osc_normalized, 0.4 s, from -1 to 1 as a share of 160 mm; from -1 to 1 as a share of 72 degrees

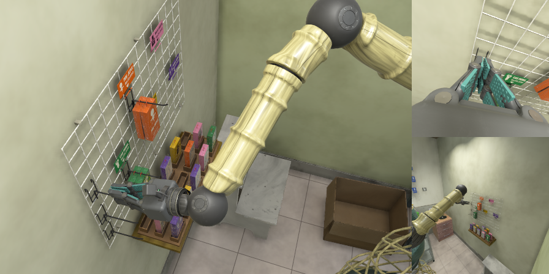R 985 43 493, 92 -22 -31, -23 -97 0, 2. Base. Camera 740 496 1301, 5 -62 -78, -100 -8 0

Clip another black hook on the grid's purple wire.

[-0.303, -0.096, -0.008, 0.000, 0.000, 0.000, 1.00, 0.000, 0.000, 0.000]
